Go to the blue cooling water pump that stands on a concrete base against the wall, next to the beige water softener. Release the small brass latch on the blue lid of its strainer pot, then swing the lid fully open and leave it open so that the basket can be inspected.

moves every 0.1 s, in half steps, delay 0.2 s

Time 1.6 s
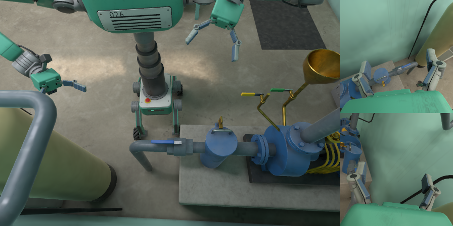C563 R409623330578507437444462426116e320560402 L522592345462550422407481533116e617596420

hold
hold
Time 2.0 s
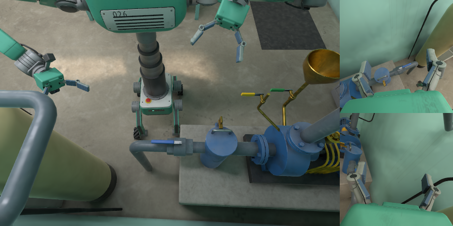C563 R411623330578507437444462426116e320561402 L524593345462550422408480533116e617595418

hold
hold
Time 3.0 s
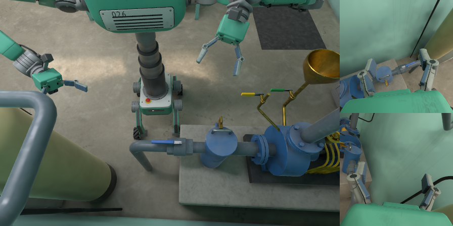C563 R410623330578507437444462426116e319561402 L530607339466553422406482529076e619600423

L542592468505492492460
L541592472505492494460
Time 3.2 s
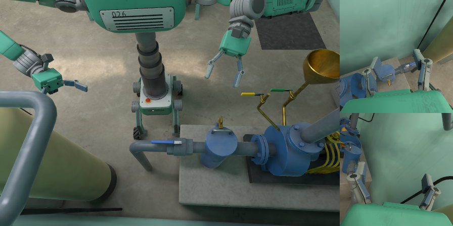C563 R410623330578507437444462426116e319561402 L535617334470555422405484526076e619602425

L541594476505492492471
L538594480507490493500
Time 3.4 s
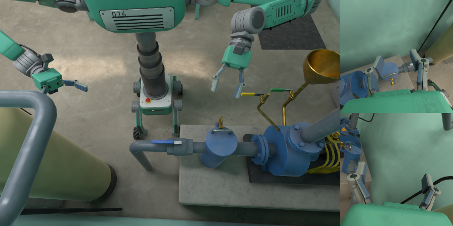C563 R410623330578507437444462426116e319561402 L539628331473557422404486523038e620605426

L536594484507490493500e497526494
L533598492507488491500
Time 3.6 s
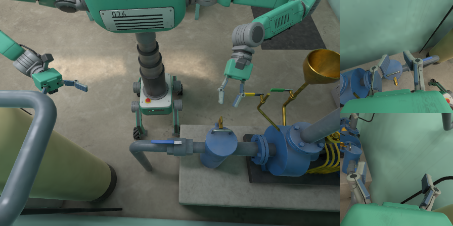C563 R410623330578507437444462426116e319561402 L544638328477560423403488519034e620607426

L530600499507488489500
L525598511507488489500
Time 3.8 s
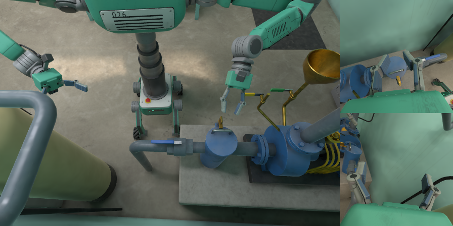C563 R410623330578507437444462426116e319561403 L548650327483563424402491515034e620610426

R498498502 L519598526509486489500
L509592543509484487500
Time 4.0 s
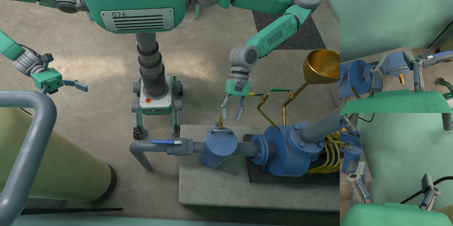C563 R410623330578507437444462426116e319561403 L551661328488565425401495511034e619612424

L500582558509484487500
L490562567509486489500e491532489
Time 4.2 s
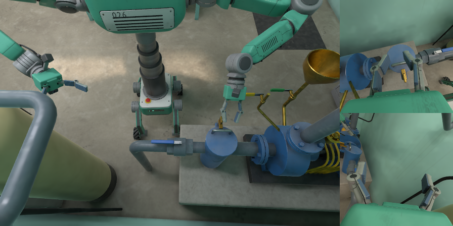C563 R410623330578507437444462426116e319561403 L552672332496568427400499505034e619615423

L485544567507488491500
L484528555505490492500
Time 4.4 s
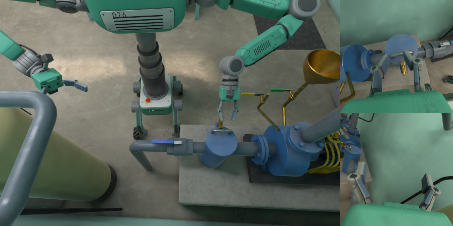C563 R410623330578507437444462426116e319561403 L551680339503571430400503499034e618618422

L488516539505494494500
L494506521
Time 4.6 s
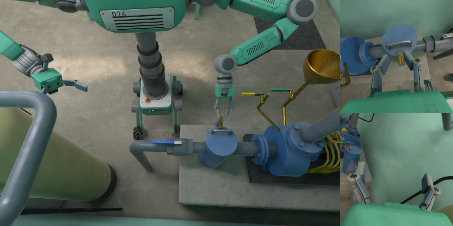C563 R410623330578507437444462426116e319561402 L550683345507572431400506496034e617620421

hold
hold
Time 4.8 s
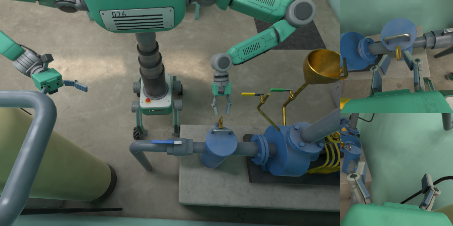C563 R410623330578507437444462426116e319561402 L549684348509573432400507495034e617621421

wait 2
L498496502
L498494502
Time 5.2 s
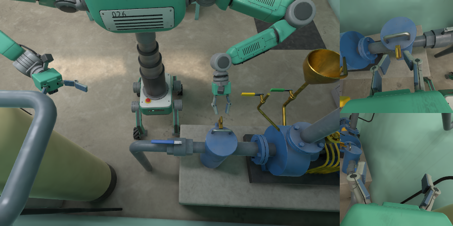C563 R410623330578507437444462426116e319561402 L549684348509573432400507495034e617621421

hold
hold
hold
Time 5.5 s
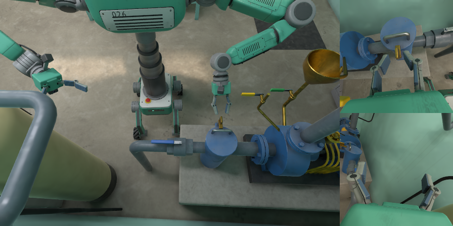C563 R410623330578507437444462426116e319561402 L549684348509573432400507495034e617621421

L502514496
L503530490500502500500
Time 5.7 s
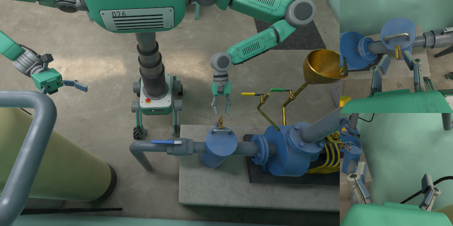C563 R410623330578507437444462426116e319561402 L549684348509573432400507495034e617621421

L502534484
L500532484
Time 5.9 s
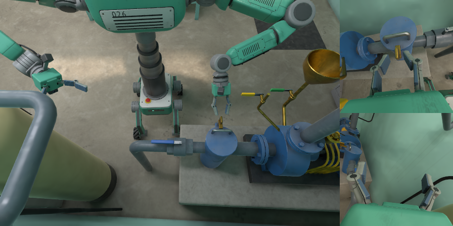C563 R410623330578507437444462426116e319561402 L549687347508573432400507495034e616622420

L499522490
L499512494500502500466
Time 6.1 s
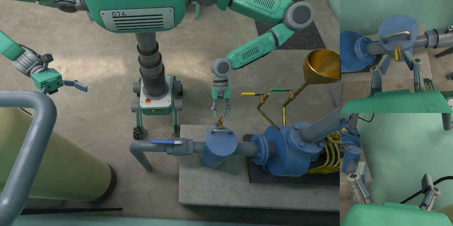C563 R410623330578507437444462426116e319561402 L549691344508573432400507496034e616624418

L498506496
hold
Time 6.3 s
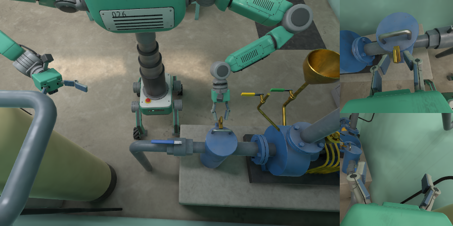C563 R410623330578507437444462426116e319561402 L549693344508573432400507496034e615624418

L500498502
hold
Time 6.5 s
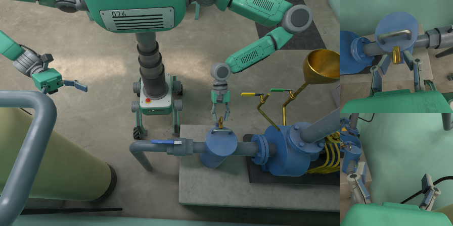C563 R410623330578507437444462426116e319561402 L549694343508573432400507496034e615624417

hold
hold
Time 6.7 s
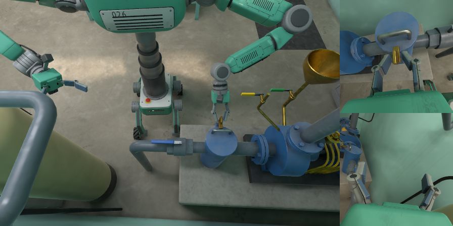C563 R410623330578507437444462426116e319561402 L550694343508573432400508496011e615624418

hold
hold
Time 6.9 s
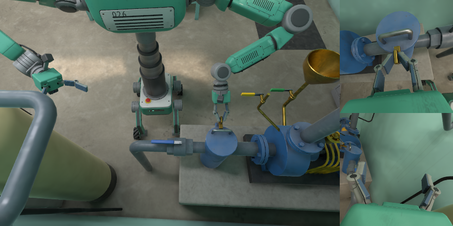C563 R410623330578507437444462426116e319561402 L550694343508573432400508496011e615624417

L494496501500492502500
L494496501500484502500
L494496501499474506500
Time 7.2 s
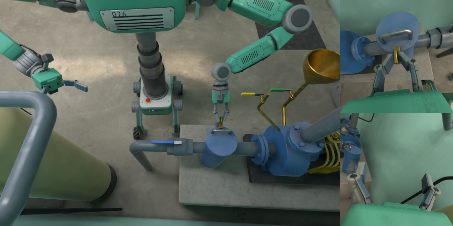C563 R410623330578507437444462426116e319561402 L550694343510573432400508494011e615625417

L492496501497468508500
L492496501497466508500
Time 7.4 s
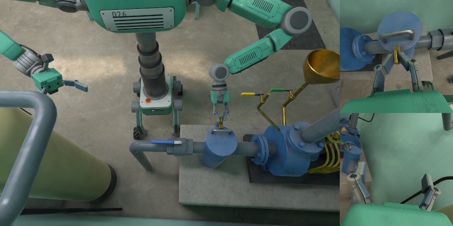C563 R410623330578507437444462426116e319561402 L550694343515573433401506485011e614626414

L492496501497464508500
L494496501497462508500e475530469
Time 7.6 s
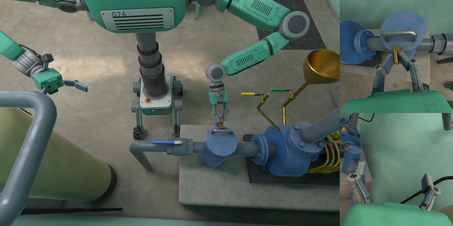C563 R410623330578507437444462426116e319561402 L549694343522573435404505472011e611628411

L494496501495462509500
L494496501495464509500
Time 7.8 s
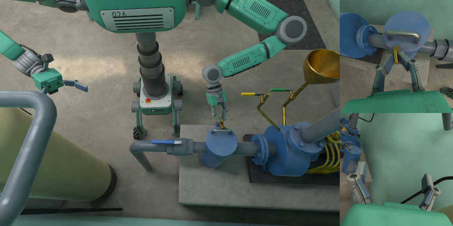C563 R410623330578507437444462426116e319561402 L549694343530573439409503459011e609631407

L494496501495464508500
L494496499493464507500
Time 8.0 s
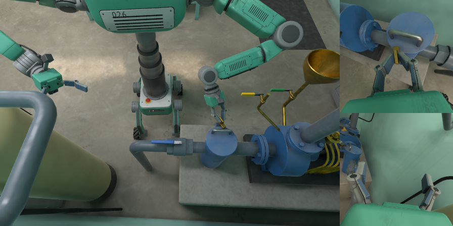C563 R410623330578507437444462426116e319561402 L549694343536573442415500447011e606634404

L494496499493462507500
L494498499491462505500
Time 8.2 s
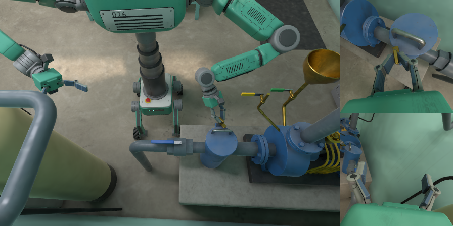C563 R410623330578507437444462426116e319561402 L549694343542573447423498436011e603636401

L494498499491464505500
L494498499491464505500
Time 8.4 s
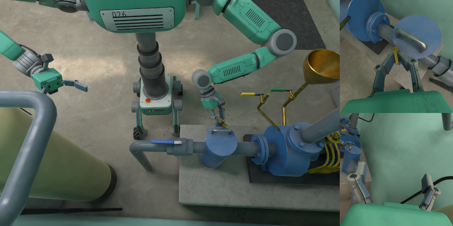C563 R410623330578507437444462426116e319561402 L549694343549573452433496426011e600638398

L496498500491464505500
L496498500491464505500
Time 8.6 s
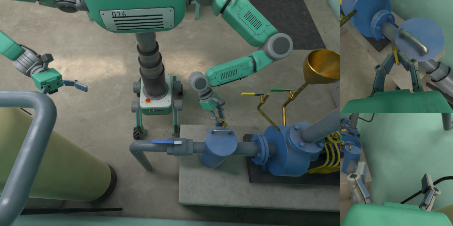C563 R410623330578507437444462426116e319561402 L549694343554573458444494418011e598641396

L496498500491462505500e472512477
L494498499490462503500e474480459
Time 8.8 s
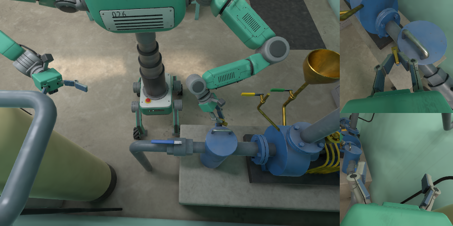C563 R410623330578507437444462426116e319561402 L549694343558573464455491411011e595643394

L494498499490466501500e475456449
L496498500492472501500e480460460
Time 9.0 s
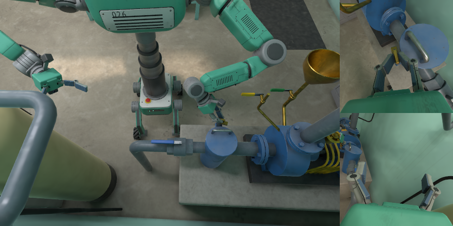C563 R410623330578507437444462426116e319561402 L548694343563572471469489406011e592641390

L496498500494480501500e483474472
L496498502494490501500
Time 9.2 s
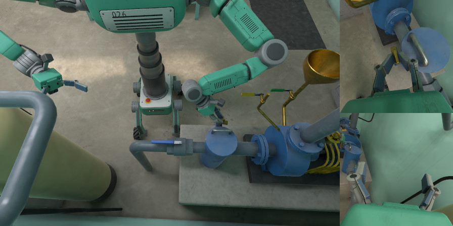C563 R410623330578507437444462426116e319561402 L548694342565572476479487403011e590636385

hold
hold
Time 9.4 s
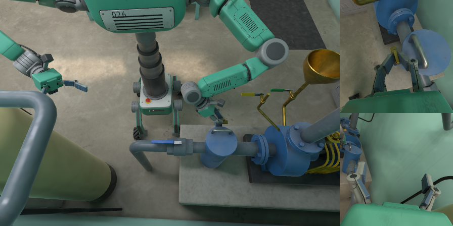C563 R410623330578507437444462426116e319561402 L548694342566572479483486402011e589635384

L500496502500500500500
hold
hold
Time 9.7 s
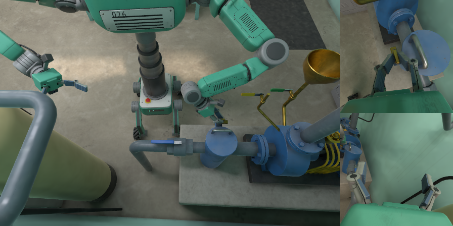C563 R410623330578507437444462426116e319561402 L548694342566572479483486402011e590635384

hold
L500496502500500500521
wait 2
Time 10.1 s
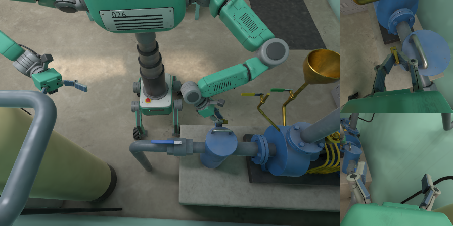C563 R410623330578507437444462426116e319561402 L548694342566572479483486402011e590635384

hold
L500498502
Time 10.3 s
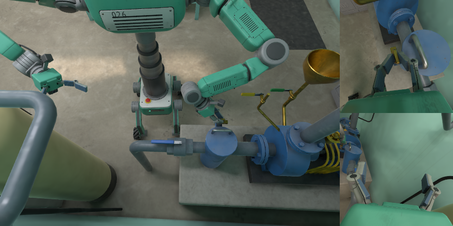C563 R410623330578507437444462426116e319561402 L548694342566572479483486402029e590634384

hold
hold
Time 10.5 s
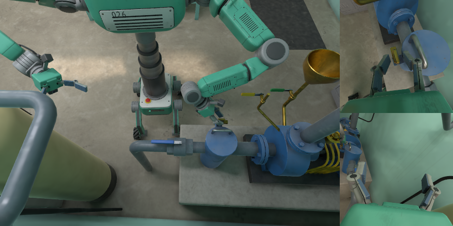C563 R410623330578507437444462426116e319561402 L548694342566572479483486402032e590634384

L498492502498504500500
L494484501498508498500
L492474501500518496500
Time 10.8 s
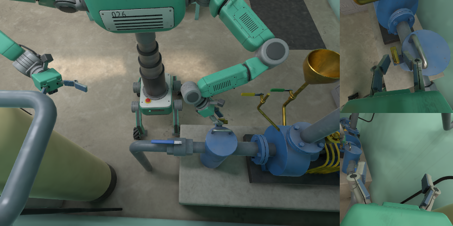C563 R410623330578507437444462426116e319561402 L548693342566572478482486403032e590634384

L494466501505528494500
L498466502507534495500
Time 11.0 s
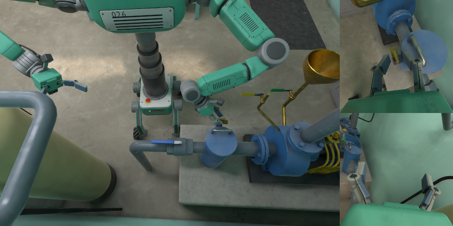C563 R410623330578507437444462426116e319561402 L547691342565571474476486404032e590633384

L502472502507534493468
L504482500505534492500
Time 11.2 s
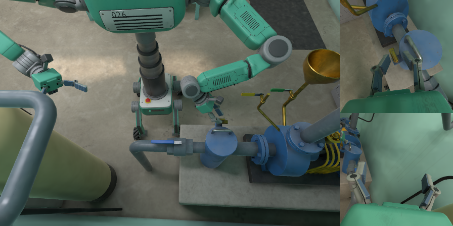C563 R410623330578507437444462426116e319561402 L547687342563570467464489407032e592630384

L506490499505534494500
L508494499507534495500
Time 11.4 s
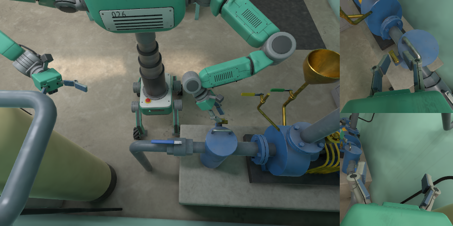C563 R410623330578507437444462426116e319561402 L547685342560569460452492413032e594627385

L506494499507534495500
L506496499505534494500
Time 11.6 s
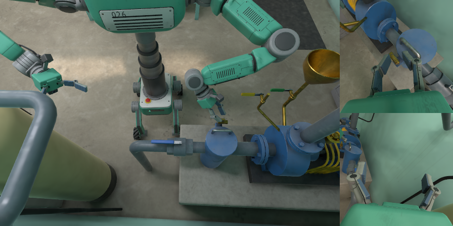C563 R410623330578507437444462426116e319561402 L548685342556569455440496420010e596625387

L506496501505534492500
L506498501507534493500
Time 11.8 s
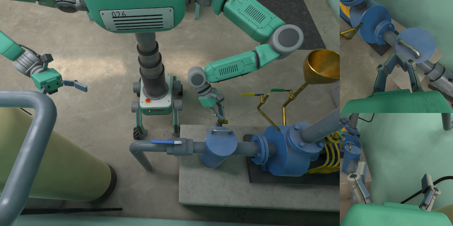C563 R410623330578507437444462426116e319561402 L548685342552569449431499428000e599623389

L506498499507534495500
L508500499507534495500
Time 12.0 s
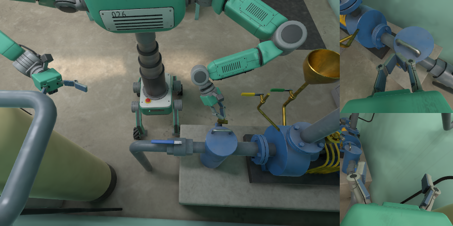C563 R410623330578507437444462426116e319561402 L549685341547569444422503438000e602621392

L508500501505534494500
L506500501505534494500
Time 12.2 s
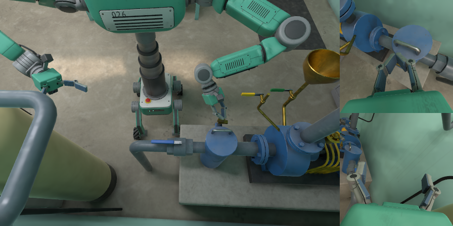C563 R410623330578507437444462426116e319561402 L550685341541569440414506449000e605619395

L506502499507536495500
L505508494507534493500
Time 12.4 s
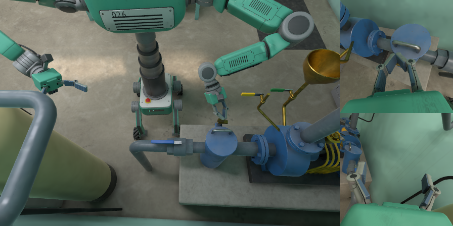C563 R410623330578507437444462426116e319561402 L550685341534569437409509460000e607617399

L501512488505534492500
L500520482505528494500
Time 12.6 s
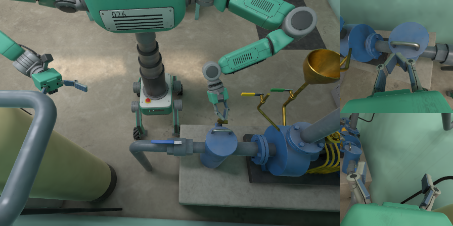C563 R410623330578507437444462426116e319561402 L551686340527570434404512473000e610615402

L500526478504520498500
L499528474502510500500
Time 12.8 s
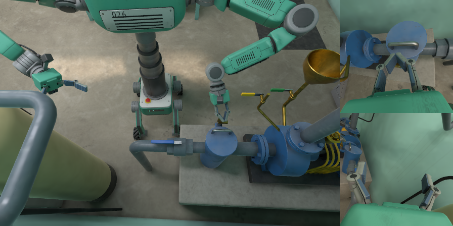C563 R410623330578507437444462426116e319561402 L551689338522571433402515484000e611615404

L499528474500504500500
L499526476
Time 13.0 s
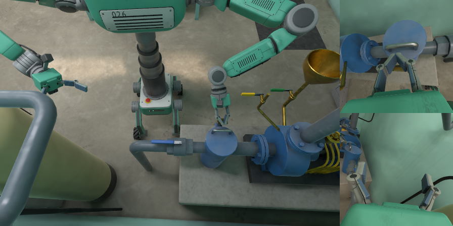C563 R410623330578507437444462426116e319561402 L551692335519572433402515489000e610615403

L498518480
L497510490
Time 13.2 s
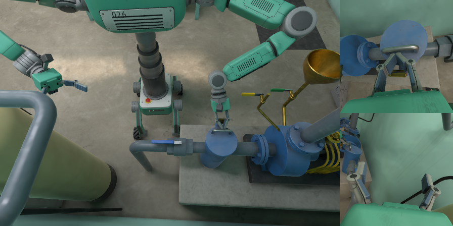C563 R410623330578507437444462426116e319561402 L551695332519572433402515489000e609617401

hold
hold
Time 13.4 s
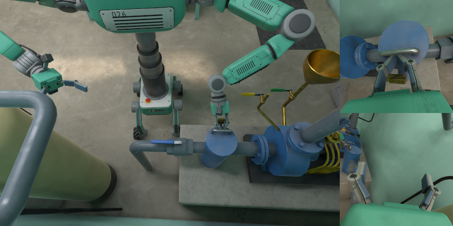C563 R410623330578507437444462426116e319561402 L551697331518572433402515489000e608617400

hold
hold
L500488496
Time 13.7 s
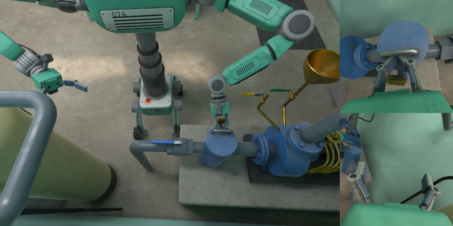C563 R410623330578507437444462426116e319561402 L551697331518572433402515489000e608617400

L501478488502500500500
L500466482506500499500
